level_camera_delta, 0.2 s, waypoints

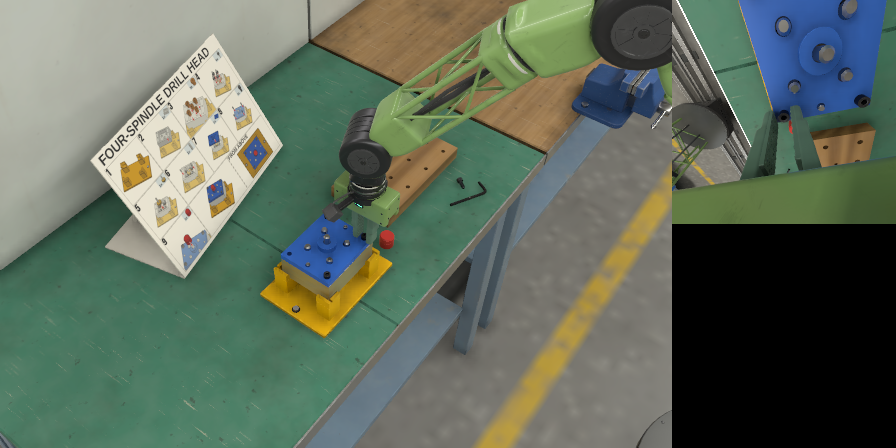R 56 1094 918, 0 100 0, -81 0 58, 18. Base. Camera 1202, 0 75 66, 100 0 0

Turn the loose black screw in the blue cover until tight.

R500500500500485500482 B500500500
